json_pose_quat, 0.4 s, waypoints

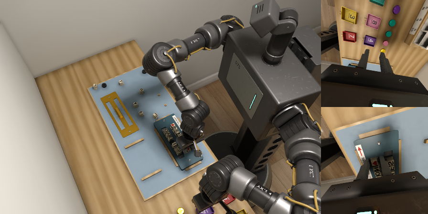R 363 57 866, 0 -1 -100, 99 14 0, 31. L 420 330 998, 0 0 -100, 99 13 0, 31. Base. Camera 655 539 2061, -18 -51 -84, -94 34 -1
{"right": {"position": [0.363, 0.057, 0.866], "rotation": [0.002, 0.654, 0.757, -0.002], "gripper": 0.031}, "left": {"position": [0.420, 0.330, 0.998], "rotation": [0.000, 0.658, 0.753, 0.000], "gripper": 0.031}, "base": [0.000, 0.000, 0.000]}

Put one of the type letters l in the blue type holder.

{"right": {"position": [0.365, 0.049, 0.892], "rotation": [0.001, 0.659, 0.752, -0.001]}, "base": [0.000, 0.000, -0.001]}
